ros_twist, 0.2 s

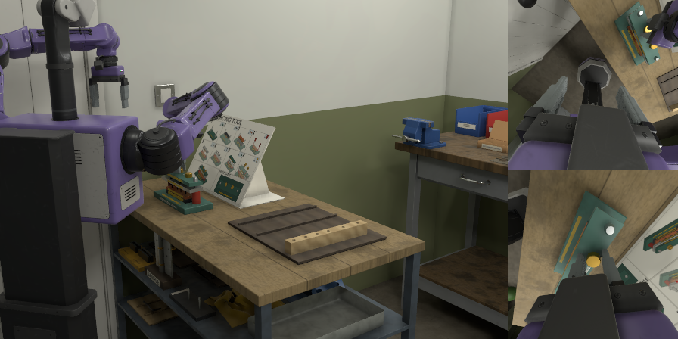R 598 -85 116, 0 0 -100, 100 -6 0, 33. L 461 90 361, 0 0 -100, 0 -100 0, 94. Base. Camera -1212 -800 621, 94 23 -26, 23 -97 -1

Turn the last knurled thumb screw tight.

right_twist: {linear: {x: 0.000, y: 0.000, z: 0.000}, angular: {x: 0.00, y: 0.00, z: 2.22}}
right_gripper: {position: 0.033}
left_twist: {linear: {x: 0.000, y: 0.000, z: 0.000}, angular: {x: 0.00, y: 0.00, z: 0.00}}
left_gripper: {position: 0.094}
cmd_vel: {linear: {x: 0.000, y: 0.000}, angular: {z: 0.00}}
